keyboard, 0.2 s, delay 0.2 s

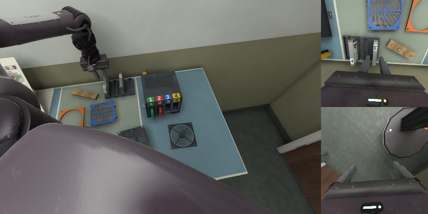R 330 732 -232, 0 100 0, -88 0 48, 110. L -290 585 510, 0 100 -1, -99 0 -16, 28. Base. Head 29 60. Camera 1503, 0 87 50, 100 0 0

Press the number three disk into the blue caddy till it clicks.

L> r1 w1
